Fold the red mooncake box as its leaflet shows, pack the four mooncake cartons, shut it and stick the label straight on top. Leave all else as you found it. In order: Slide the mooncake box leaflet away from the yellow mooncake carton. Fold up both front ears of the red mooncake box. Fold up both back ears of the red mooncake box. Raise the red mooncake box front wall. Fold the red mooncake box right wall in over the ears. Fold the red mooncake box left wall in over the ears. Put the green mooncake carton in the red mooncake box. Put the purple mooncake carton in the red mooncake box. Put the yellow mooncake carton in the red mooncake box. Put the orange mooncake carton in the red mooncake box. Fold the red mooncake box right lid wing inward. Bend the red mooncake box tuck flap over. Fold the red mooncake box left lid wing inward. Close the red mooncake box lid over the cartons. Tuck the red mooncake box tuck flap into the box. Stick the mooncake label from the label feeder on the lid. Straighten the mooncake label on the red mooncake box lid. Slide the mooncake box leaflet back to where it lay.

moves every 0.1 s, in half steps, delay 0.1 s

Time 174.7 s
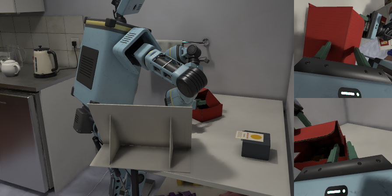C519 R575627608582517555557494418027e543575518 L566615638494584446423462449073e501586701

R520482464465484490505
R522484464465484490500
R520484464465484492500
R518484465467484491500
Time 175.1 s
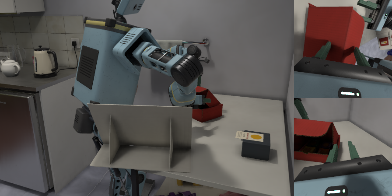C519 R579624601576526559564469430032e537561510 L566615638494584446423462449073e501585701

R521484466465484492505
R527490477466484496500
R533494490465484500505
R535500502466484504500
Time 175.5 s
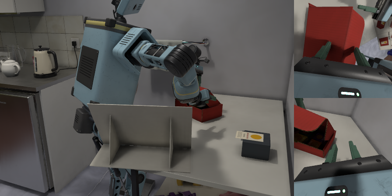C519 R584621595571538560570451448042e530551506 L566615638494584446423462449073e501585701

R535502510467482508503
R534504513471484509500
R531504511473486508500e526490516
R529504510475488506505e529490518
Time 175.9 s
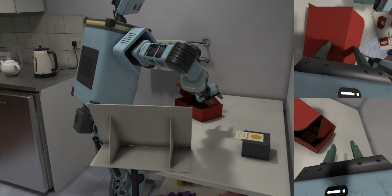C519 R592621597561554558578445469045e531548507 L566615638494584446423462449073e501585701

R529504510475488506500
R529500512477488507500
R529500510477488507503
R529502510473486506500
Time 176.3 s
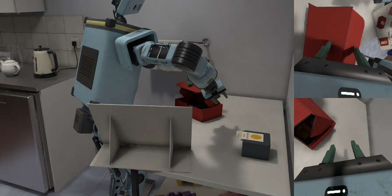C519 R598621600553567552582445486053e537548510 L566615638494584446423462449073e502586701

R531502511473486506505
R534502514472484511500
R536502520472480513504
R532506538480478519500
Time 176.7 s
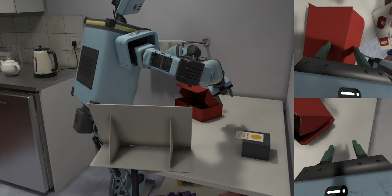C519 R605621603543579543586450507062e540563513 L566615638494584446423462449073e502586701

R526508558490476525505
R522510569497476530500
R521508569501476531504
R521508569501476531500
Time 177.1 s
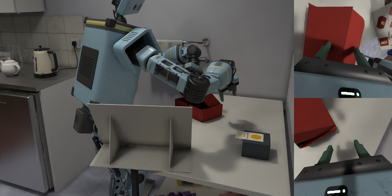C519 R610623615519588544591467526071e550585529 L566615638494584446423462449073e502586701

R520506567501476529505
R520506567501478529500
R520506569501478531500
R507514581502480526500
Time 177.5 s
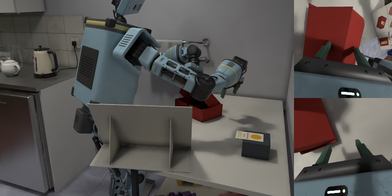C519 R614624630491588546590487543076e561590552 L566615638494584446423462449073e502585701

R492522594503484520503
R481530601503490514500
R474532601506492509500
R469546587506494507500
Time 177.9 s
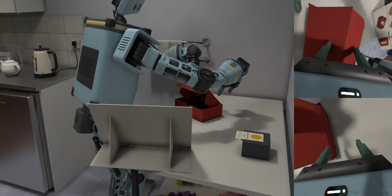C519 R612629650473585546585499553079e566590576 L567615638494584446423462449073e502585701

R470560571505496505500
R472566537503498503500
R472562505
R476542487
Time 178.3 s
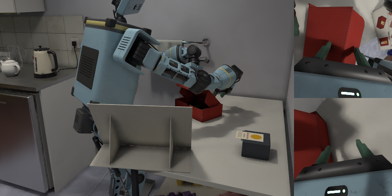C519 R606641663468582547583500555079e564594588 L567615639494584446423462449073e501586700

R480520484
R489504490
R495502495
hold
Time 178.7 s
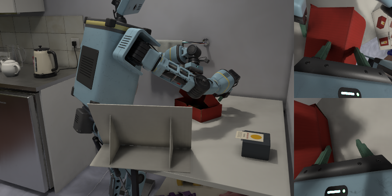C519 R603645660469582548584500555079e561599583 L566615638494584446423462449073e501586701

hold
L498508500509500488494
L494516501516500474488
L492518502519500469500
L495518503521498468494
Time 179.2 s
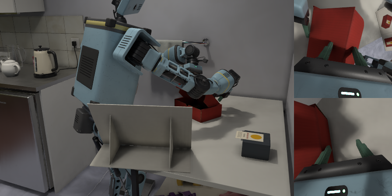C519 R602645660468582548583500555079e561599583 L566616638502587451420472447061e500588703

L499518502521500468500
L500518502521500468494
L501518504521500468500
L501520504521500468494
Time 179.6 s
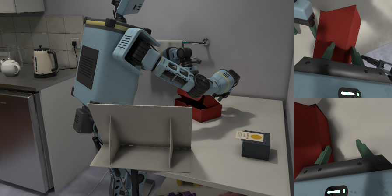C519 R602645660468582548583500555079e561599583 L565619638523590464417499444050e497591708

L503520503523500468500
L503522503523500468497
L500524502521500468500e494504510
L499528502522500470500
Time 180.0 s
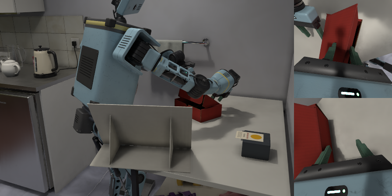C519 R602645660469582548583500555079e561599583 L565622638544587478420527447042e495593710

L498530500522500470500
L496534499520498473500
L493532497515498476500
L495530497512500481500
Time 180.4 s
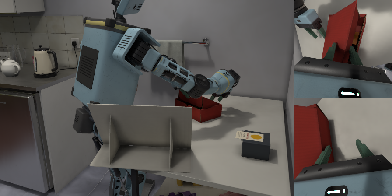C519 R603645660469582548583500555079e561599583 L563628637561578490428550452042e494596711

L498522499509500488500
L500512500
L500506502501500498500
hold
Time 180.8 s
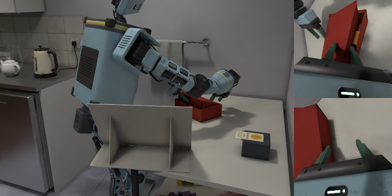C519 R603645660468582548583500555079e561599583 L562632637569572495434560456042e493598710

hold
hold
L495504497493500514516
L486506493486500526532
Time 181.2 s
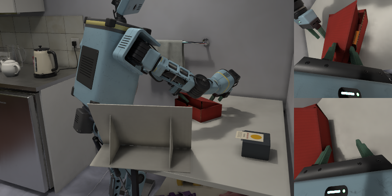C519 R603645660468582548583500555079e561599583 L562633636569572495434560455043e492598710

L483508488481500531500
L483508490480500529523
L485514487480500529500
L485524489482500527500
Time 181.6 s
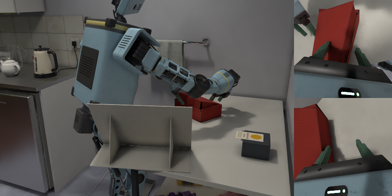C519 R602645660468582548583500555079e561599583 L559634634552584484423538449080e492599710

L490528492486500520500
L493526497493500512500
L498524499496500507500
L498524500497500507500
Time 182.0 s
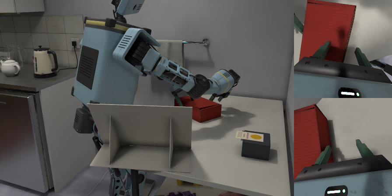C519 R602645660468582548583500555079e561599583 L557639633541588476419523446080e491602709

hold
L498508500
hold
hold
R512464509 L498484500
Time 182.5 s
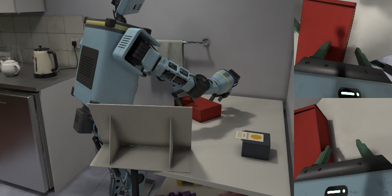C519 R602645660468582548583500555079e561599583 L557641633540588476419522446080e490602709

R526426512 L498462500
R533406500500508500500 L502446501
R532414480496518501500 L501450504500498500493e514474509
R541424464496526501500 L500456516501500498500
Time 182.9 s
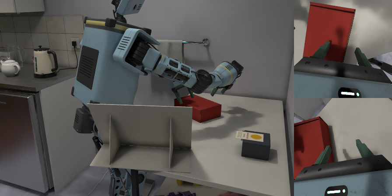C519 R607630660470582548586501552079e564593585 L557633634539589475419521446080e492600709

R551430453494532501500e517464461 L500466533503500495490
R554432448494534499500e516462461 L500474545503500495500
R552434449494534499500 L499480549503500495493
R553432446494534501500 L500484551503502493500
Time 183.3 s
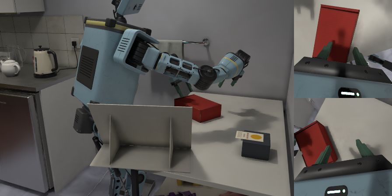C519 R618615650481584551595503531079e568586577 L557626641542588477419525446060e492596715

R553436446494534501500 L498490552504502493492
R553434446494536501500 L498488552504500493500
R553434446492536502500 L498488552505500495492
R553434446492534500500 L498492552505500495500
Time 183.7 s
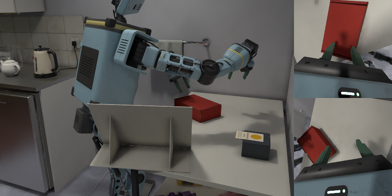C519 R629600639493586550600505504079e570578572 L556623652547586480421531448044e488595724

R551434447494534499500 L498492552504500493492
R549438447494532499500 L497492550504502493500
R542444453494528501500 L498494544503502495500
R529462468496520501500 L499498529501500498500
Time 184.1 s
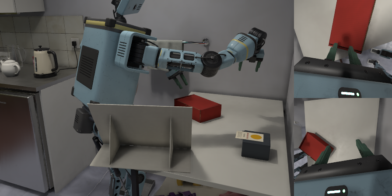C519 R640586627504588547598506480079e572568571 L555621663551584482422536449035e483594732

R513484487 L499498513501500498500
R505496497498502499500 L499500504
L500500502
hold
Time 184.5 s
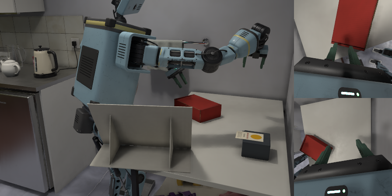C519 R643583624507589545596505474079e573564572 L555621666552584483422538450035e481593735

hold
B500500499
B500499495
B500498486
B501498475
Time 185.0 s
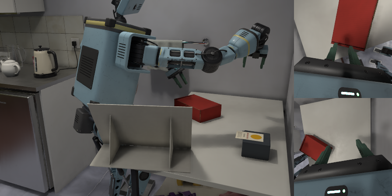C519 R643583623508589545596505473079e573564571 L555621665552584482422538450035e482593735

B501497464
B501496455
B502495447
B502494440
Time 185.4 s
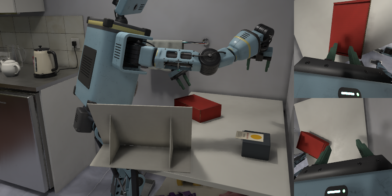C519 R642583603512589543593505464079e567564558 L560621654550584477417538458035e493593730

B502493434
B502493428
B502492423
B502492421
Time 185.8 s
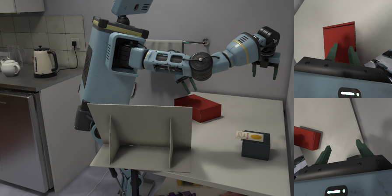C519 R636583564520589540584505446079e553564535 L565621629544584468411538475035e515593718

B502492420
B502492420
R498500501 B502492421
B502493425
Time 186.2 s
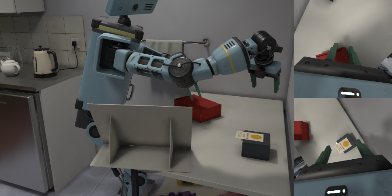C519 R617583519529589534569505428079e530564510 L564621599535584458407538497035e536593697

B502494429
B502494434
B502494441
B502495449
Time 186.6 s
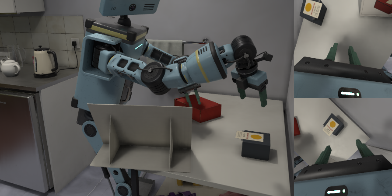C519 R592583483536589527552505415079e505564493 L557621574526584452409538517035e551593675

B501496458
B501497468
B501498478
B501499488
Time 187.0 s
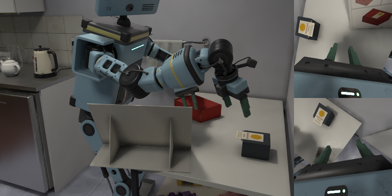C519 R573583465539589522540505409079e488564486 L550621559519584449412538529035e558593660

hold
hold
hold
hold
